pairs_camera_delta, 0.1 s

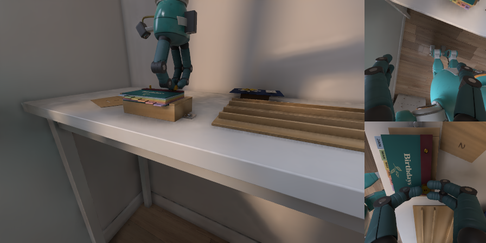R -18 -70 300, 0 94 35, 41 -32 86, 7, tips 0 -14 129, 12 11 131, -12 10 131. L -210 -149 77, 0 94 35, 98 7 -20, 126, tips 0 75 145, 12 -74 147, -12 -74 147. Base. Camera 92, 0 -94 -35

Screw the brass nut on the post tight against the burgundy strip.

R: position x=-2 y=+2 z=+2 rotation rx=+0.0 ry=+20.6 rz=+7.8 grip=-7 thumb thumb_x=+0 thumb_y=+9 thumb_z=-5 index index_x=+0 index_y=-7 index_z=-4 middle middle_x=+0 middle_y=-7 middle_z=-4 | L: position x=+0 y=+0 z=+0 | base forward=+0 left=+0 turn_left=+0.0
